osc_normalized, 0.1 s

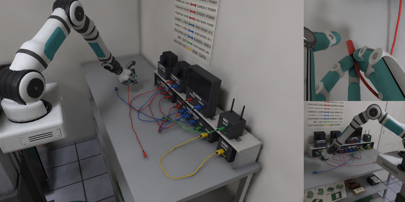R 604 477 84, 63 22 -75, -58 -50 -64, 27, tips 0 -44 147, 11 -3 147, 6 7 147, -7 9 149, -7 -4 145. Base. Camera 207 -767 755, 33 78 -53, 92 -39 0

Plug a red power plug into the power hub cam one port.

[0.038, -0.008, -0.012, 0.028, -0.051, -0.081, 0.85, 0.000, 0.000, 0.000, 0.000, 0.000, 0.000, 0.000, 0.000, 0.000, 0.000, 0.000, 0.000, 0.000, 0.000, 0.000, 0.000, 0.000, 0.000]
